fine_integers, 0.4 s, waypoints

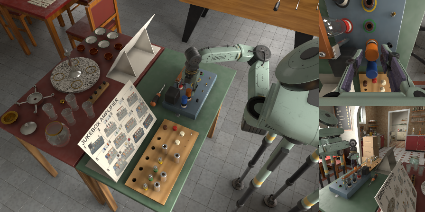R 605 -117 114, 1 0 -100, -100 0 -1, 43. Base. Camera 303 780 1189, 29 -53 -79, -89 -46 -2
60492,-11687,11399,-22213,22171,-63,4311,0,0,0

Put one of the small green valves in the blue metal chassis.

60373,-9888,14629,-22226,22171,-52,4311,6,3,0
